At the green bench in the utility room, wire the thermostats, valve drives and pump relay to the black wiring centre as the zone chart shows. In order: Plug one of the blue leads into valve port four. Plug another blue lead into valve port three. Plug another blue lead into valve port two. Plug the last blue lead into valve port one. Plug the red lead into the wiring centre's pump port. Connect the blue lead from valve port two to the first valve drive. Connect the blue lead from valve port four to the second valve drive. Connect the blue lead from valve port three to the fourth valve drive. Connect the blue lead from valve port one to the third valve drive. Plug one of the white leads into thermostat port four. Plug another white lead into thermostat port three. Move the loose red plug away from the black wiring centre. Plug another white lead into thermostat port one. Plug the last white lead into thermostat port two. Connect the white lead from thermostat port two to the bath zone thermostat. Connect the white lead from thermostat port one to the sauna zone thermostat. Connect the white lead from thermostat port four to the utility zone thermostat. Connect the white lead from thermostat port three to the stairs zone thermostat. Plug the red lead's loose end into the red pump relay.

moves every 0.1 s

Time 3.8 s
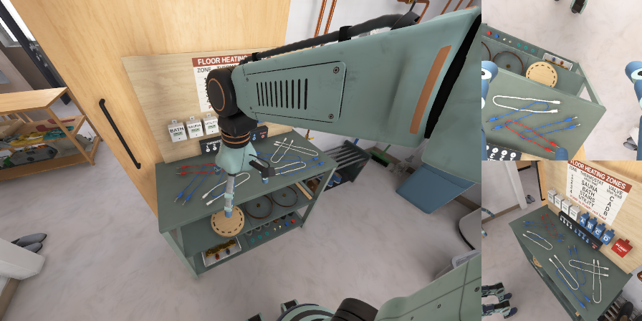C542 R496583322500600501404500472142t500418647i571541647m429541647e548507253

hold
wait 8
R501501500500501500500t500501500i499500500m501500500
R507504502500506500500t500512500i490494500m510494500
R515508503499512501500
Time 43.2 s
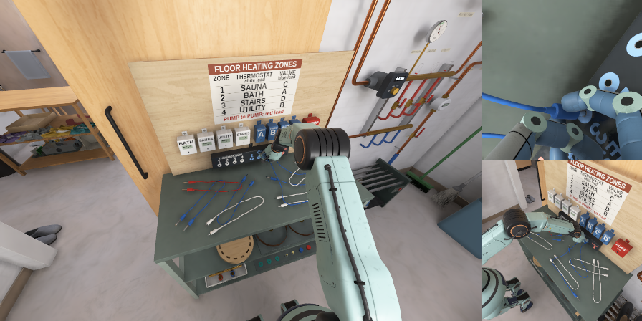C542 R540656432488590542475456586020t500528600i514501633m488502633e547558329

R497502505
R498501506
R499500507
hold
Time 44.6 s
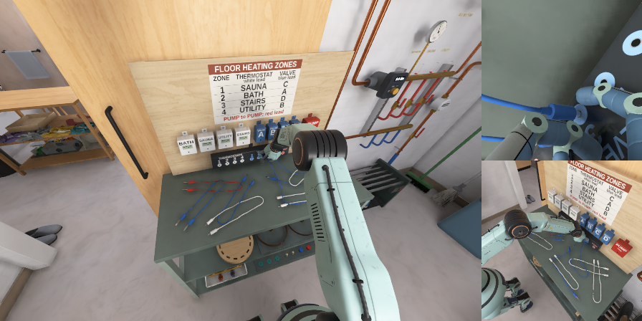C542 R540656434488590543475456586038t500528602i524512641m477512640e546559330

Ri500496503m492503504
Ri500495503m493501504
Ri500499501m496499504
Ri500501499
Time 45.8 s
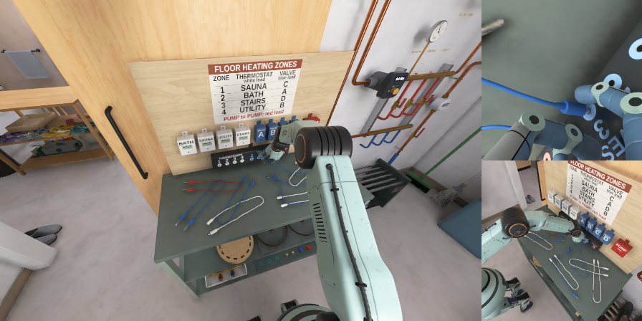C542 R542654428490592537474461589043t500528602i524510642m470513642e546556328

R502498494m502490496
Ri499501501m507495501
Ri498501503m509500503
Ri497501503m510502503
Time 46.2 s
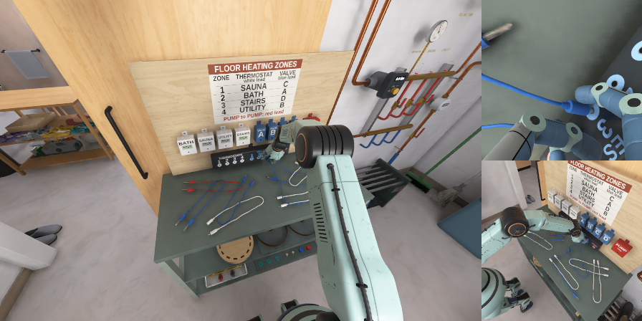C542 R542653427490593536475463589038t500528602i524512644m476509642e546555328

Ri492498502m510501502
Ri492497501m509499501
Ri492496501m508498501
Ri491495499m507497501
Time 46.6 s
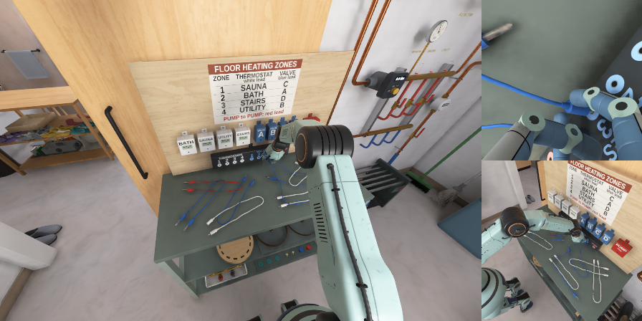C542 R542653427490593536474463589027t500528602i516509646m485509644e546555328

Ri490495498m507496500
Ri490494497m508495499
Ri489494497m508495499
Ri489495496m509496499
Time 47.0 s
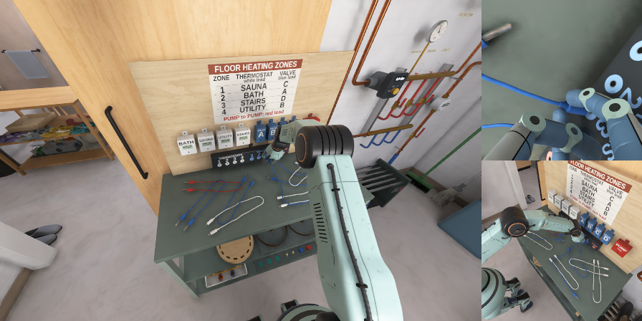C542 R542653427490593536474463589021t500528602i514506647m489504646e546555328

Rm511497497
hold
Rt500500499m508501498
Ri489495495m506502498
hold
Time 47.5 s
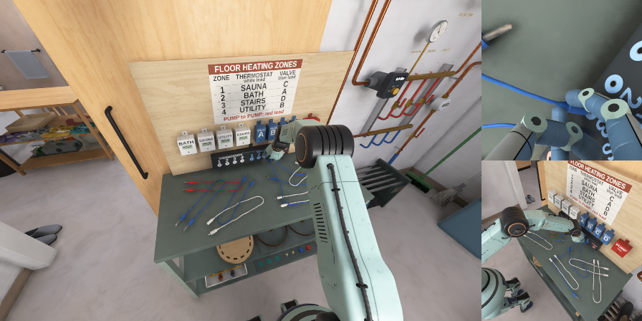C542 R542653427490593536474463589019t500528602i513506647m491502646e546555328

Ri492497498m509498494
Ri485495492m511498493
Rt500500501i489499495
Ri489500495m509498495
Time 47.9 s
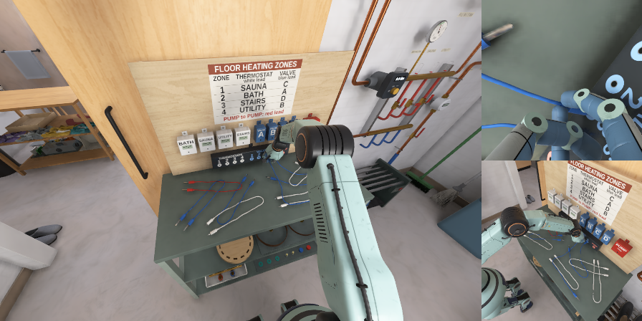C542 R542653427490593536474463589015t500528602i510502646m493502644e546555328

Rt500500498i490501496
Ri491502496
Ri491502497m508498496
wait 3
R500500501
R500499502
R500498503
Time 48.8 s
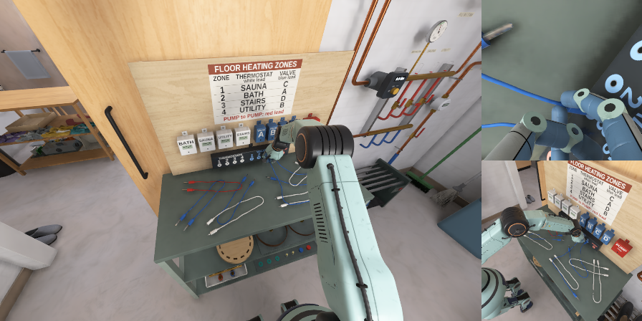C542 R542653427490593536474463589015t500528600i510501646m493501644e546555328

R499498504
R498499506
R497501507
R497502508
